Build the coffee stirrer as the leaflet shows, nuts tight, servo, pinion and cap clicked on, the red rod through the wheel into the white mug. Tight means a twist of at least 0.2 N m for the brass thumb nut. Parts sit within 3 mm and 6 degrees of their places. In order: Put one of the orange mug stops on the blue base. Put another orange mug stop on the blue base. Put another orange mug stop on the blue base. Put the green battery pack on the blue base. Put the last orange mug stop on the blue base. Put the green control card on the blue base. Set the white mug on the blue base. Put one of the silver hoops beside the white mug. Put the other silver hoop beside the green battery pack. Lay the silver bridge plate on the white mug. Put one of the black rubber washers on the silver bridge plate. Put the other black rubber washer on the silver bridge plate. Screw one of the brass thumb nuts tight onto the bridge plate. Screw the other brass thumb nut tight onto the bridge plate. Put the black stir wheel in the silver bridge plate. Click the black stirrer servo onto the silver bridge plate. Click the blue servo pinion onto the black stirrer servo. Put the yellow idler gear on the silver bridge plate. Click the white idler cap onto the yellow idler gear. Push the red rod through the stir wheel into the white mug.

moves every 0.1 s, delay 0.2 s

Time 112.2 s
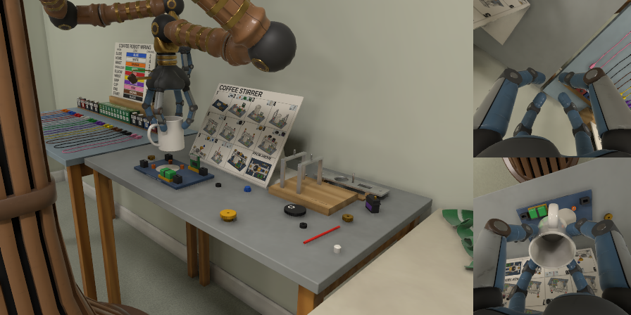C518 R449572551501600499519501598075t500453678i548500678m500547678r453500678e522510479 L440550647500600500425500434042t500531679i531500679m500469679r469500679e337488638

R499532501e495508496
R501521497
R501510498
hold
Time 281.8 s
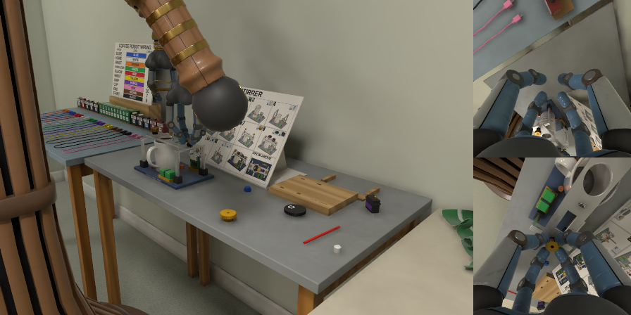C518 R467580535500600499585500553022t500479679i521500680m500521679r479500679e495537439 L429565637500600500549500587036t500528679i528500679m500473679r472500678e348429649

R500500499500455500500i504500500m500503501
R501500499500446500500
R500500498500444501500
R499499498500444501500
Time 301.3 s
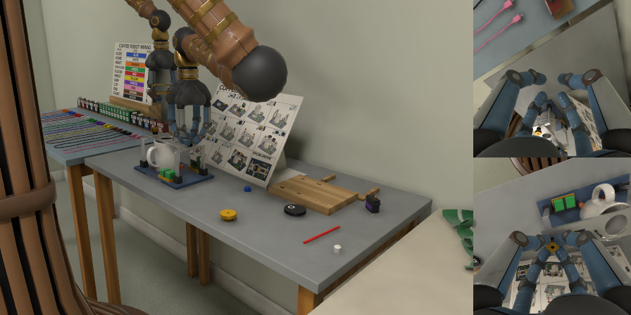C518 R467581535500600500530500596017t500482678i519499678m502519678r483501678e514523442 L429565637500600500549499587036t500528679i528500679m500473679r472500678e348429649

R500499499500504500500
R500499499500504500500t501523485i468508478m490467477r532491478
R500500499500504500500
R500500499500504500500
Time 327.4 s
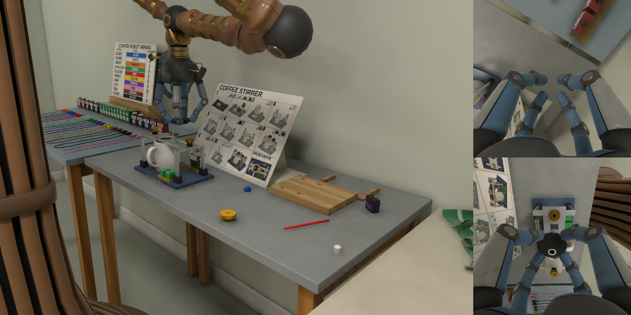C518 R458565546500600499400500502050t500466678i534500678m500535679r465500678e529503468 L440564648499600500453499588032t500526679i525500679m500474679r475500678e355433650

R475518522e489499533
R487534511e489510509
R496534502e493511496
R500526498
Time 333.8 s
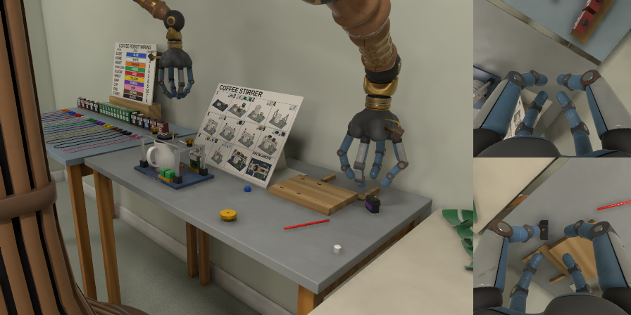C518 R591593488498600500421499561068t500456679i544500679m500544679r456500679e535480412 L440564648499600500453499588032t500526679i525500679m500474679r475500678e355433650

hold
hold
hold
hold
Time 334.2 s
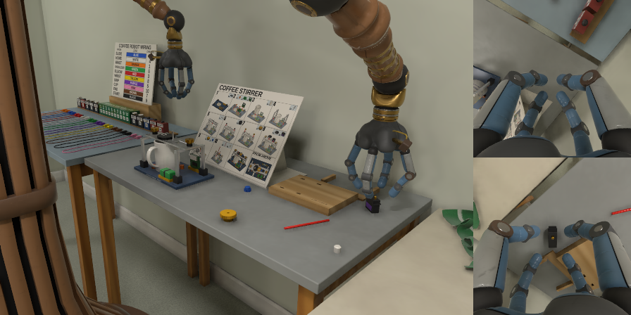C518 R595599487500600500421500562068t500456679i544500679m500544679r456500679e534483414 L440564648499600500453499588032t500526679i525500679m500474679r475500678e354433650

hold
R498498501
R498497502
hold
R498499501
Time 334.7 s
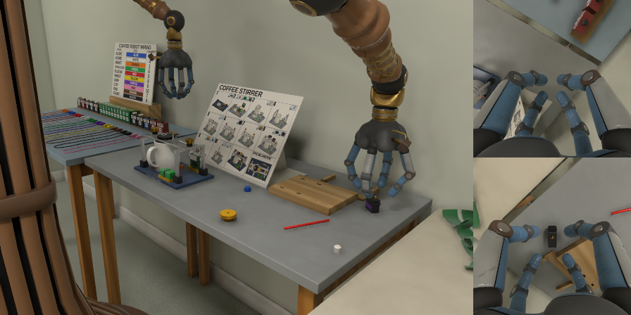C518 R594599488500600500421500562068t500456679i544500679m500544679r456500679e534483414 L440564648499600500453499588032t500526679i525500679m500474679r475500678e354433650

hold
hold
R499507499t500502500i498500500m500497500r502500500
R500516498500499500500t500504500i495500500m500495500r505500500
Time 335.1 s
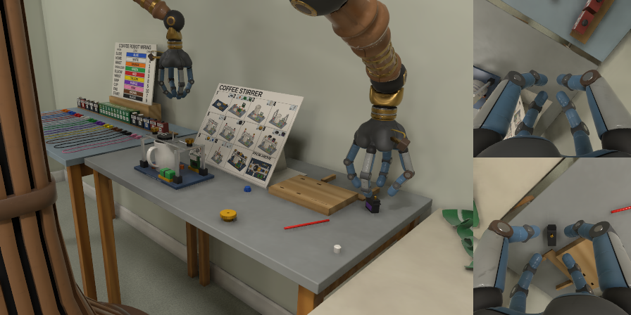C518 R594599488500600500421500562068t500456679i544500679m500544679r456500679e534483415 L440564648499600500453499588032t500526679i525500679m500474679r475500678e354433650

R499518499t500504500m500495500
R499516500t500504500i495500500m500495500r505500500e501508512
R499509500t500504500i495500500m500495500r505500500
R499501499t500504500i495500500m500495500r505500500
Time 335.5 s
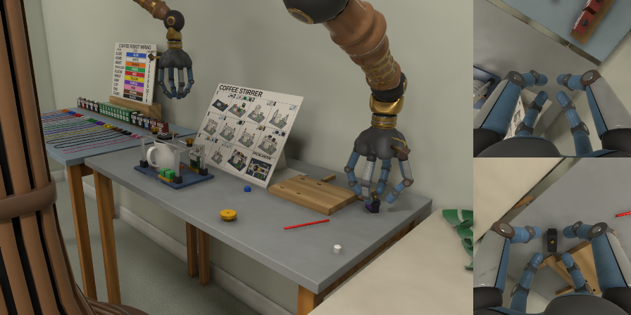C518 R594604488500600500421500561060t500460679i540500679m500540679r460500679e534486417 L440564648499600500453499588032t500526679i525500679m500474679r475500678e354433650

Rt500504500i495500500m500495500r505500500
Rt500504500i495500500m500495500r505500500
Rt500504500i495500500m500495500r505500500
Rt500504500i495500500m500495500r505500500
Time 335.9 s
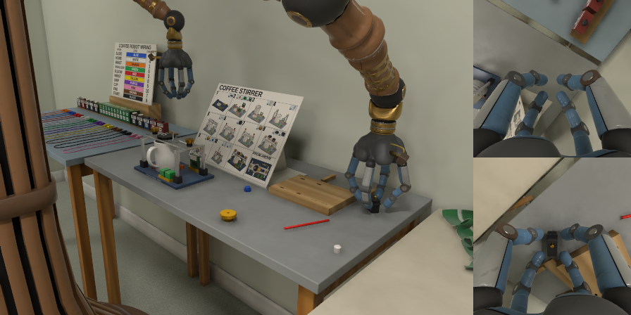C518 R594607488500600500421500561050t500465679i534500679m500534679r466500679e534487418 L440564648499600500453499588032t500526679i525500679m500474679r475500678e354433650

Rt500504500i495500500m500495500r505500500
Rt500504500i495500500m500495500r505500500
Rt500504500i495500500m500494500r505500500
Rt500504501i495500500m500494500r502500500
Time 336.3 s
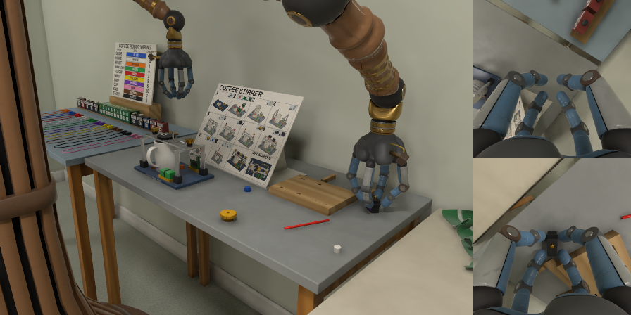C518 R594607488500600500421500561039t500470679i528500679m500528679r472500679e534487418 L440564648499600500453499588032t500526679i525500679m500474679r475500678e354433650

Rt500501500i498500499m500498499r502500499
Rt500503498i494500497m499494496r507501497
Rt500505496i491499495m499490494r511501495
hold
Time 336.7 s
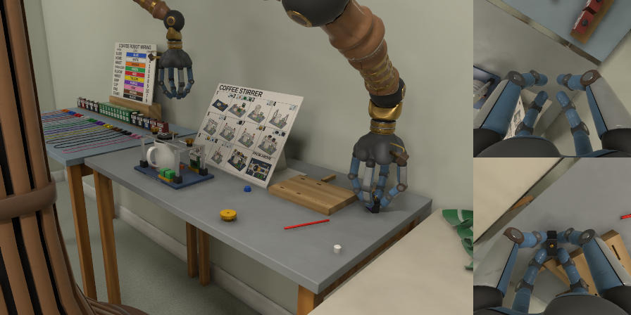C518 R594607488500600500421500561032t500473680i525500680m500525680r474499680e534487418 L440564648499600500453499588032t500526679i525500679m500474679r475500678e354433650

Rm499492497
Ri493498497m497493497r508503496
R499496500
R498486500i493497497
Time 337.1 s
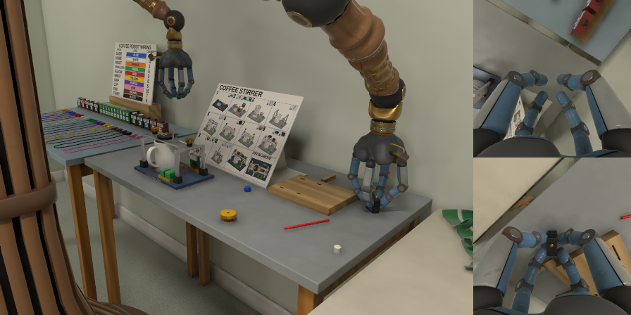C518 R594607488500600500421500561029t500474678i523501678m502523678r476498678e534487418 L440564648499600500453499588032t500526679i525500679m500474679r475500678e354433650

R495475501500502500500
R480472507500510500500
R464475515500519500500e499493489
R455480519500523501500e497498491
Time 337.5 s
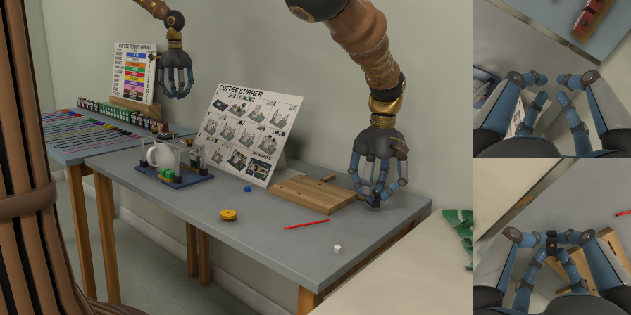C518 R594602488500600500422500562029t500474678i523501678m502523678r476498678e534484415 L440564648499600500453499588032t500526679i525500679m500474679r475500678e354433650

R451485521500525501500e495505494
R450488521500526501500i493496497m496493497r507504497e494509497
R450488521500525501500
R451487520500525501500
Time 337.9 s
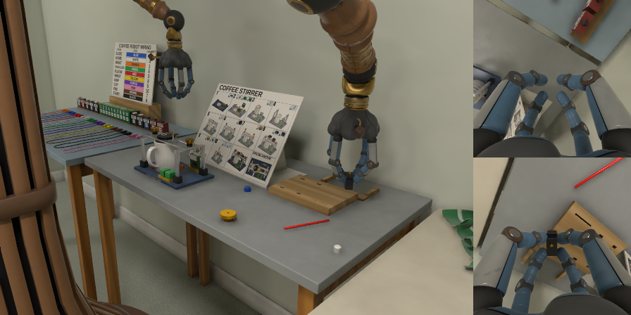C518 R576593495501600500446500584029t500474678i523501678m502523678r476498678e532483408 L440564648499600500453499588032t500526679i525500679m500474679r475500678e354433650

R451487520500525501500
R451487520500525501500
R451487520500525501500m495493496r508504496e494519509
R452488520500525501500
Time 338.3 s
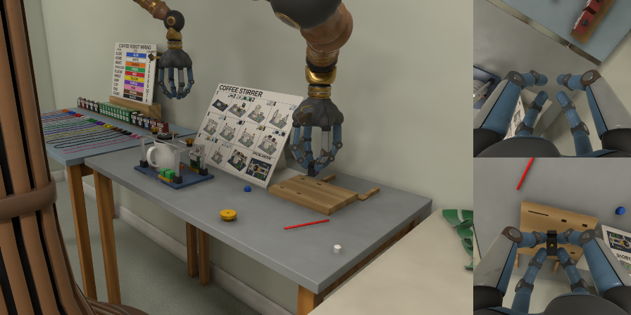C518 R554587504500600500483500599029t500474678i523501678m502523678r476499678e528489407 L440564648499600500453499588032t500526679i525500679m500474679r475500678e355433650

R452488521500525501500
R451487521500525501500
R451487520499525500500i493495496m494494497r508505496
R451488520500526500500
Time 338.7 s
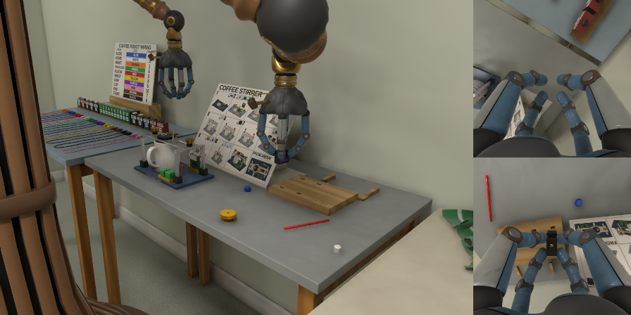C518 R533582513500600500522500598029t500474678i523501678m501523678r476499678e524499410 L440564648499600500453499588032t500526679i525500679m500474679r475500678e355433650

R451488520500526501500e487529525
R452487520500525501500e489526528
R452487520500525500500e500513531
R452488519500525500500e513498534
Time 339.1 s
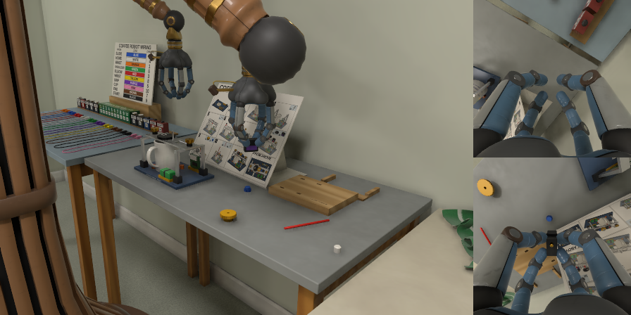C518 R511576522500600500558500581029t500474678i523500678m501523678r476499678e517512418 L440564648499600500453499588032t500526679i525500679m500474679r475500678e355433650

R452488519500525500500e519491539
R452488520500525501500e519490543
R452487519500525501500e516490547
R452487519500525501500e513490550
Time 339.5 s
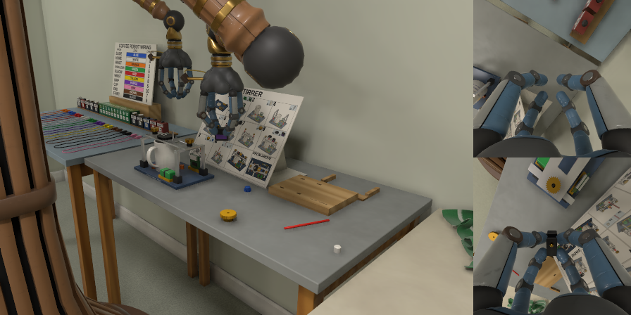C518 R489571531501600500585499553029t500474678i523500678m501523678r476499678e520514432 L440564648499600500453499588032t500526679i525500679m500474679r475500678e355434650

R452490519501525501500e511489552
R457501517501523501500e507490548
R465514514500519501500e494504534
R480522507500511501500e489512512
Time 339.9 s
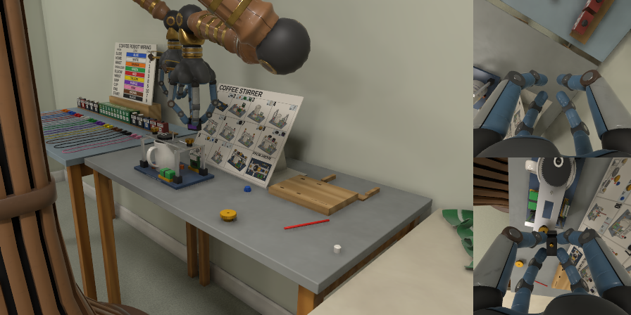C518 R468566540500600500599500517029t500474678i523500678m501523678r476499678e526509455 L440564648499600500453499588032t500526679i525500679m500474679r475500678e355433650

R493523500e493509497
R501514498
R501504498
hold
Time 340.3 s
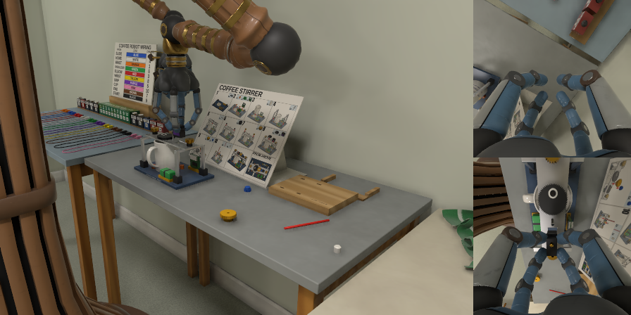C518 R458574544500600499600500498029t500474678i523500678m501523678r476499678e523512464 L439565648499600500453499588032t500526679i525500679m500474679r475500678e355433650

hold
hold
hold
R501500498
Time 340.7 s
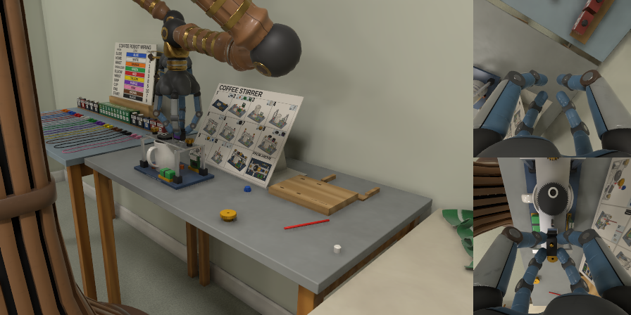C518 R458575544500600500600500499029t500474678i523500678m501523678r476499678e523512463 L440564648499600500453499588032t500526679i525500679m500474679r475500678e355433650

R501500497
hold
hold
hold
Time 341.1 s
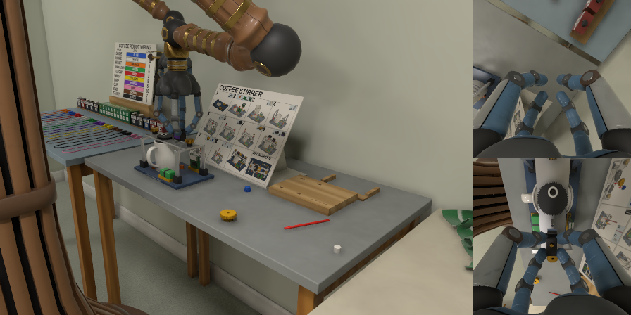C518 R458575544500600500600500499029t500474678i523500678m501523678r476499678e523512462 L439564648499600500453499588032t500526679i525500679m500474679r475500678e354433650

R501501499501500500500
R502503498503501502500
R502503498504502503500
R501504498
R500505498
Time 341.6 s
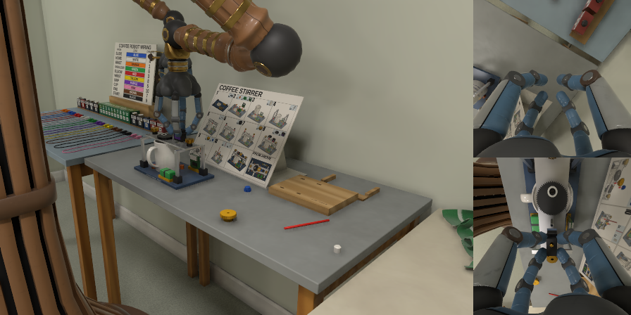C518 R459576544499600502600501498029t500474678i523500678m501523678r476499678e523512460 L439565648499600500453499588032t500526679i525500679m500474679r475500678e355433650

R500505499
R500505499
R500505499
R500505499501501500500
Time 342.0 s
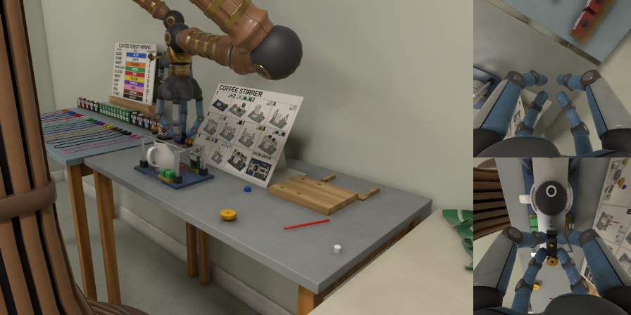C518 R459578543497600504600503497029t500474678i523500678m501523678r476499678e523513457 L440564648499600500453499588032t500526679i525500679m500474679r475500678e355433650

R500505499
R500505498
R500505498
R500504499
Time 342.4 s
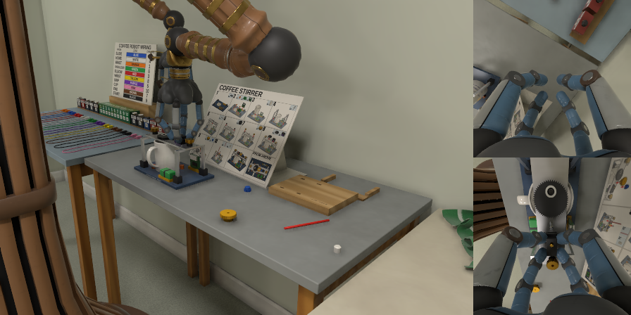C518 R459581544497600504600503496029t500474678i523500678m501523678r476499678e522514456 L439564648499600500453499588032t500526679i525500679m500474679r475500678e355433650

R500502499
hold
R500499499
hold
